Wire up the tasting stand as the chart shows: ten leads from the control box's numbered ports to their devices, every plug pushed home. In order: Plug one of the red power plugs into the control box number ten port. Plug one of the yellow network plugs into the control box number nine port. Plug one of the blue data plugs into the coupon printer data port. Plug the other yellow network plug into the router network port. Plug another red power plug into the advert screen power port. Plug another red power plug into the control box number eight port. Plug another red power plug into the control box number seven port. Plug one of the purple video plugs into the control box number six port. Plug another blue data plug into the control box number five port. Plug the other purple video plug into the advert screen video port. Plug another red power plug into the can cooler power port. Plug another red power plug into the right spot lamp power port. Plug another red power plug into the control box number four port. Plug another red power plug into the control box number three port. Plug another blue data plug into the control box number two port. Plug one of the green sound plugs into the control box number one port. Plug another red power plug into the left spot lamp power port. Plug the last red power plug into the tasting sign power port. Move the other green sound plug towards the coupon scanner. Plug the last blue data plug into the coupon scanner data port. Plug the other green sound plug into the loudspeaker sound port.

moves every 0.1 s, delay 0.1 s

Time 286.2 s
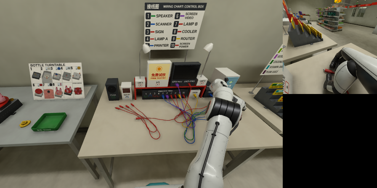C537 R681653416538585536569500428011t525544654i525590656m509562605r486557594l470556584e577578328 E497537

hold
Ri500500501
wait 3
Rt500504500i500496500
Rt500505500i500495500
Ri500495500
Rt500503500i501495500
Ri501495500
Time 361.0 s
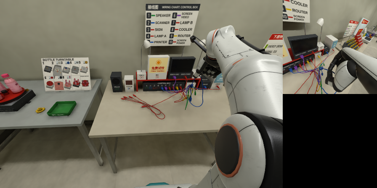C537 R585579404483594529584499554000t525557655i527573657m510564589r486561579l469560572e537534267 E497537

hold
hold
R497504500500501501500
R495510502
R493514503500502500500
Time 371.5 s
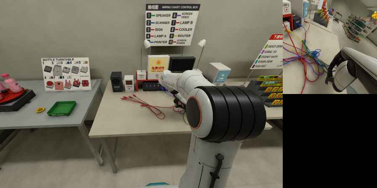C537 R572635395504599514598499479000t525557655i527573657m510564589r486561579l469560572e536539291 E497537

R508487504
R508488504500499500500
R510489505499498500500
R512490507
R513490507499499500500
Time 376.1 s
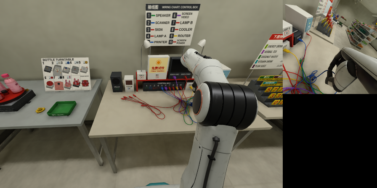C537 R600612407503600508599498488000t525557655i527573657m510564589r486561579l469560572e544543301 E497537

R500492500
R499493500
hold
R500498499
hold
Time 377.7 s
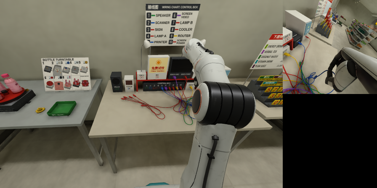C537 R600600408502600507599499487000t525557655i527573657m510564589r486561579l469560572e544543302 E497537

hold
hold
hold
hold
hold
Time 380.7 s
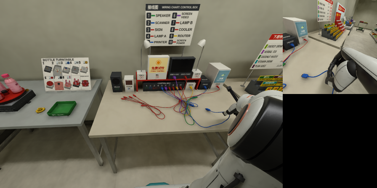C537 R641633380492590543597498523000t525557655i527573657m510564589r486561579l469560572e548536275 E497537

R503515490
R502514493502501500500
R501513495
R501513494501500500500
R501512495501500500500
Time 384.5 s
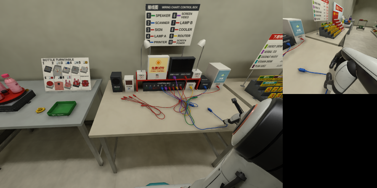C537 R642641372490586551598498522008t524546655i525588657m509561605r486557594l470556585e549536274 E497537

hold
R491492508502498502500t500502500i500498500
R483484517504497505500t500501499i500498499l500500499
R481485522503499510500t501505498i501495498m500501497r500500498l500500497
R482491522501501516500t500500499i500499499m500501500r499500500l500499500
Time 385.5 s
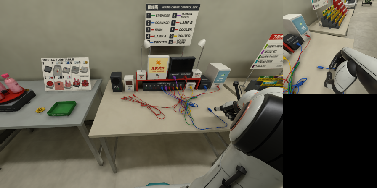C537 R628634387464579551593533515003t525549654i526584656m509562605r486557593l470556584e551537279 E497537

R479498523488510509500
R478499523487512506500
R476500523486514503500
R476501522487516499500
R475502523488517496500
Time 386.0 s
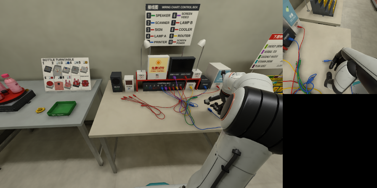C537 R617633399464584541588545485003t525549655i526585657m509561605r486557593l470556584e554540290 E497537

R474502522489518493500
R474503522490520490500
R474505521492520487500
R474508520494520485500
R475509519497520482500
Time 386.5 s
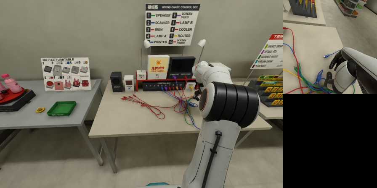C537 R607634409489593534581529449003t525549655i526585657m509561605r486557593l470556584e550547307 E497537

R477512517499518481500
R481517513500515483500
R487521509500511486500
R493515504500506492500
hold
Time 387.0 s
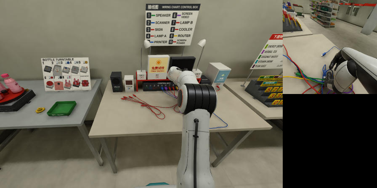C537 R598641418533590528563502422003t525549655i526585657m509561605r486557593l470556584e543558324 E497537

hold
hold
hold
R500500499
R501500499499500501500
hold
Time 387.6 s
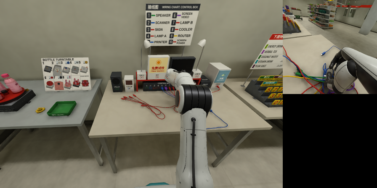C537 R597642418535589528562500421003t525549655i526585657m509561605r486557593l470556584e542559325 E497537

R500500499500500500500
hold
R500499499
R500501499500501500500
R500504500500504500500
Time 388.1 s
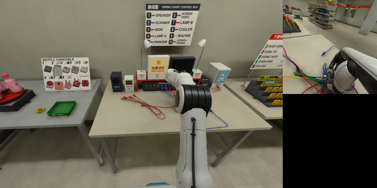C537 R597643418535590527562500421003t525549655i526585657m509561605r486557593l470556584e542560326 E497537

R499507501500506500500
R499508500500506500500
R499506500500504500500
R500505500
R500504499
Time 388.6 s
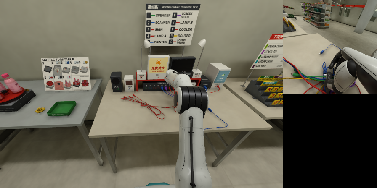C537 R597646418537590524555500417003t525549655i526585657m509561605r486557593l470556584e542564330 E497537

R500505499
R500504499
hold
hold
hold
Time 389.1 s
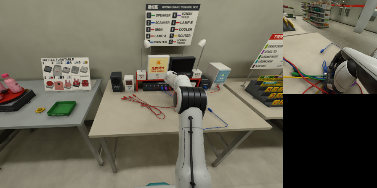C537 R597648419537590524555500416003t525549655i526585657m509561605r486557593l470556584e543565330 E497537

hold
hold
R500498500
hold
hold
hold
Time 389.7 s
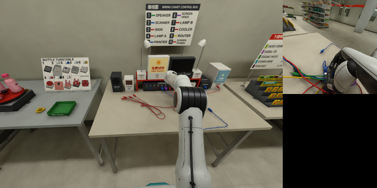C537 R597648419537590524555500416003t525549655i526585657m509561605r486557593l470556584e543565330 E497537

Rt500505500i500495500
hold
Rt500505500i501495500
Rt500503500i501494500
Rt500503500
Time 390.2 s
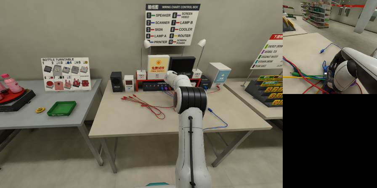C537 R597648419537590524555500416000t525554655i526580657m509561605r486557593l470556584e543565330 E497537

Rt500503500i500494500
Rt499504500i500495499
Rt500504500i501494499
Rt500505499i501495498
Rt500506499
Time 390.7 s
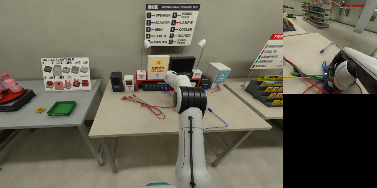C537 R597648419537590524555500416000t524557656i527574658m509561605r486557593l470556584e543565330 E497537

hold
Rt501503498
Rt501507495i501492495m500500497r500500497l500500497
Rt502511493i502488493m500499495r500500496l501500496
Rt502513493i502488492r500500496
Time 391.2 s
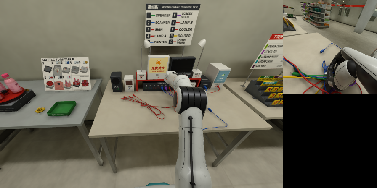C537 R597648419537590524555500416000t524558656i526573657m509561604r486557592l470556583e543565330 E497537

Rm500500495r500500496l501501496
R499497498m500500495r500500496
R496494495r500501496l501501497
R493493494m500500496r500501496l500501497
R492496493500499500500m500500496r500501496l500501497
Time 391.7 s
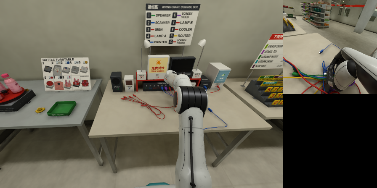C537 R596647418537590524555500416000t524558656i527573657m509561596r486557586l470557577e542564329 E497537

R491498492499499501500m500500496r499501496l500501497
R491498492499498501500m500501496r499501497l500501497
R491498492499498501500r499502498
R492498492499499501500m500502498r500502498l500501498
R492498493499499502500m500502498l500501499
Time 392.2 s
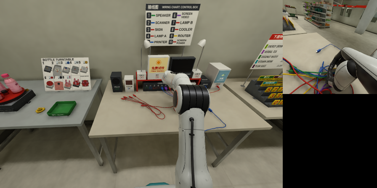C537 R591646414535591524557500418000t524558656i527573657m510562590r486559581l469559573e540560326 E497537

R491498493499498502500r500502499
R491498492499498501500
R491499492499498501500
R494498494
R497499496
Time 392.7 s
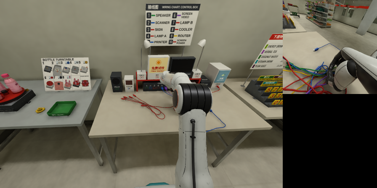C537 R586646411532592524560500420000t524558656i527573657m510564589r486561580l469560572e539556322 E497537

hold
hold
hold
R498499498499500501500
R495500496
R493500495
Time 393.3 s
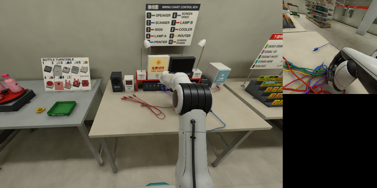C537 R586646410532592524560500420000t524558656i527573657m510564589r486561580l469560572e538556322 E497537

R493500495499500501500
R493500495499500502500
R493501495
R493501495499500501500
R493500496499500501500
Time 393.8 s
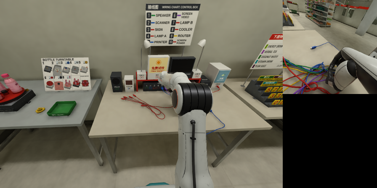C537 R582646407530593522560500420000t524558656i527573657m510564589r486561580l469560572e537555320 E497537

R496500497
hold
hold
hold
hold
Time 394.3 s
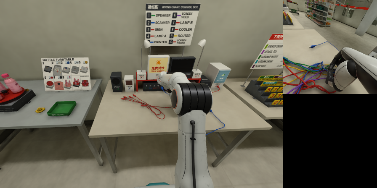C537 R580647407529593521560500420000t524558656i527573657m510564589r486561580l469560572e537554320 E497537

R501498499500499501500
R503493499499496502500
R506487498498493503500
R507483498497491503500
R507484499497490503500
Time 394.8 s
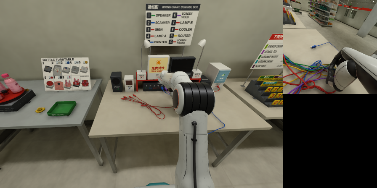C537 R581645406526594521563500423000t523558655i527573657m510564589r486561580l469560572e538553318 E497537

R507484499497491503500
R507485499497491503500t502507496i501495497m500499502r500499501l501499502
R507485501497490503500m500499504r500499502
R508487502496490503500t502507497i501496497m500500501r499500500l501500501
R510487503496490502500t501504498i501497498m500501497r499501497l500501498
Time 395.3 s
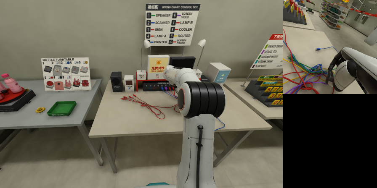C537 R584636406516597519578499437000t524558655i527574657m510563591r486560581l469559573e539549313 E497537

R510487503497490502500t501502499i501499499m500500499r500500499l500500499
R509488503497489502500t501502498m500499503r500499503l501499502
R508488503497489502500i500499499m499499506r500499505l501498504
R506488503497489502500r500499504l501499504
R504488503497489502500t501502499m500500503
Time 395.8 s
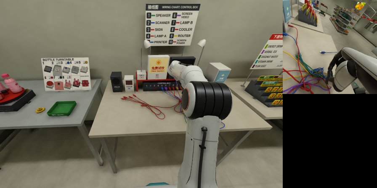C537 R588631408509599514588499452000t524558655i527575657m510563592r486560582l469558574e541548310 E497537

R503488502496489501500m500500502r500499501
R503489502496490501500r500500501l500499501
R502493501498494501500r500500501
R501498499500498500500l501500501
hold
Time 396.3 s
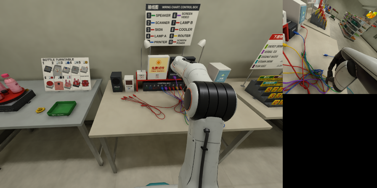C537 R590625409503600507596499470000t524558654i527575657m509563596r486559585l469557577e542547309 E497537

R499499499t500501499
hold
Ri500499499
R499504497504499499500t500500499i500500499m500500501r500500501
R495512494510497497500t501496500i500505500m500500503r500500503l500500502
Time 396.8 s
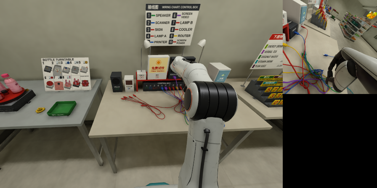C537 R590625409504600507596499471000t524557654i527575657m509563596r486559586l470557578e542547308 E497537

R492518491514495496500t501490500i499510500r500498507
R491520490516495496500t500490501i498511501m500500503l500499502
R494519490516495497500t500493500m500500503l500500502
R498517490516495497500t500498500m500500503r500500502l500500502
R501515490515494497500m500500503l500500502
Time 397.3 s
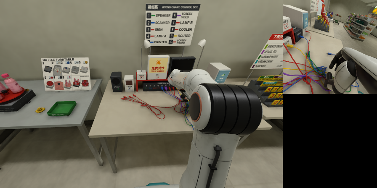C537 R587634407508595531598499479006t524547655i525587657m509562600r486557593l469557581e539540294 E497537

R502516490515494497500m500500503l501500502
R501512492512496498500t500501500m500500503
Rl501499501
R500500498m500500502l500499501
R500500499500500500500l500499501
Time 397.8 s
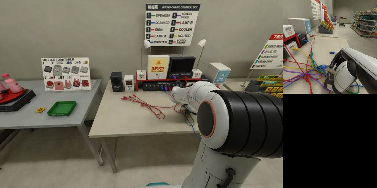C537 R587641405508585552599499488006t524547654i525588657m509562605r486557594l470557583e539537284 E497537

hold
hold
R500501502500508500500
R500503503500515500500
R499505504500518500500
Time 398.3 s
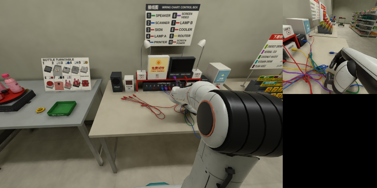C537 R587641405510585552599499483006t524548654i525588657m509562606r486557594l470556584e538537286 E497537

R500504504500518500500
R500504505499518501500
R500505505499519501500
R500505504500518500500
R500505504500517500500
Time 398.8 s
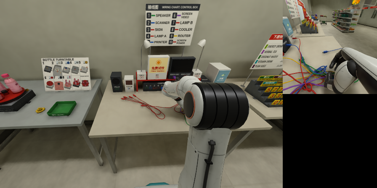C537 R588643407526585545587500450006t524548654i525588657m509562606r486557594l470556584e538542301 E497537

R501505504500514500500
R501506503500511500500
R501506502500509500500
R501506502500508500500
R500505501500505500500
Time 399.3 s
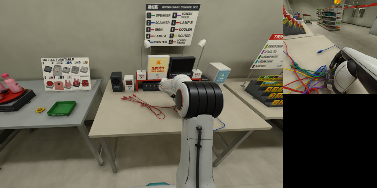C537 R589646408536585538572500431006t524548654i525588657m509562606r486557594l470556584e537549313 E497537

R500505500
R500505499
R500505499
R500503499
hold
